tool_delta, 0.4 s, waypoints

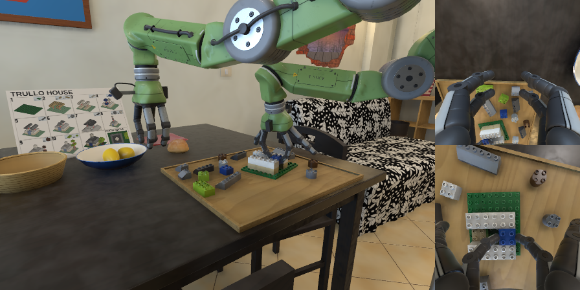R 199 235 773, 19 96 22, 76 0 -65, 126, tips 18 -98 131, 18 104 128, -18 21 147, -18 -23 147. L -171 152 630, 0 100 0, -57 0 82, 45, tips 18 30 147, 18 -30 147, -18 -31 146, -18 30 147. Base. Camera 303, 0 26 97, 100 1 0

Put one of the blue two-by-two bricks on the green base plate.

R495501515500500500500t500500500i500499500m500492498r500507498 L500500500500500500501t500500500i500500500m500499500r500500499 B500500500
